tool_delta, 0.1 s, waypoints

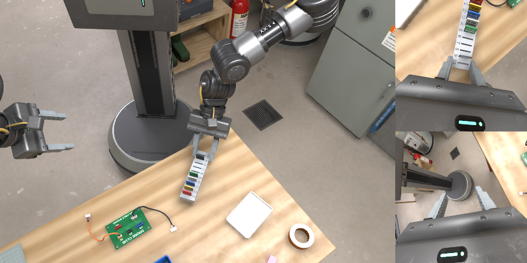R -318 596 410, 45 75 49, 33 37 -87, 66. L 18 749 438, -16 86 -49, -95 0 32, 39. Camera 790, 0 82 57, 100 0 0

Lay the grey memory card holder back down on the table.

R500501501500499500500 L500501499500500500491
